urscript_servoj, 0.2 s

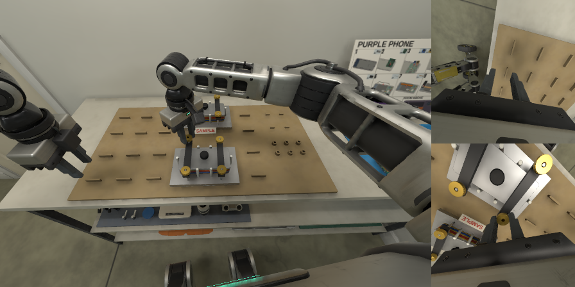R joints 79 8 -85 76 79 -91 -152, 470 16 98, 0 0 -100, -64 77 0, 25. L joints 92 67 -96 118 89 -86 -47, 383 278 133, 1 0 -100, 99 -14 1, 33. Torso joints 365. Base. Head -10 50. Camera 116 -13 474, 63 -11 -76, -17 -99 0
servoj([1.3841, 0.1375, -1.4788, 1.3311, 1.3754, -1.5922, -2.6494]) # right
rq_move(198) # right
servoj([1.6139, 1.1675, -1.6805, 2.0573, 1.5455, -1.4995, -0.8201]) # left
rq_move(178) # left
set_torso([0.365])
set_base([0.000, 0.000, 0.0000])
set_head([-0.1689, 0.8711])

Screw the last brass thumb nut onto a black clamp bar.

servoj([1.3746, 0.1368, -1.4840, 1.3282, 1.3676, -1.5838, -2.6508]) # right
rq_move(254) # right
set_base([0.000, 0.000, -0.0002])
